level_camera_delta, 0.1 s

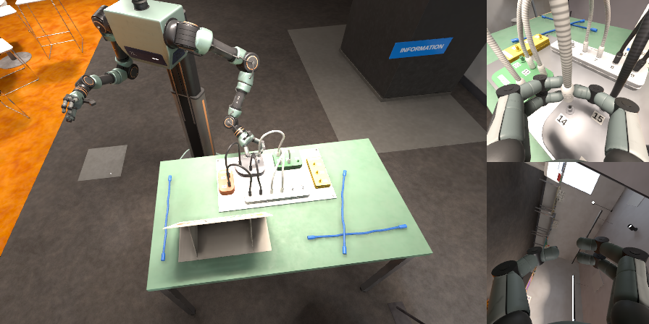R -820 766 891, 2 1 -100, 40 -92 0, 23, tips 0 -20 129, 12 19 131, -12 20 131. L 47 1075 895, 66 43 -62, -72 9 -69, 9, tips 0 14 128, 12 -12 130, -12 -13 130. Base. Camera 1188, -3 78 62, 100 4 0

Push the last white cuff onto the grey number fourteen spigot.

R500500500500500500500t500500500i500500500m500500500 L499515499500500500491t500487492i500512493m500512493 B500500500
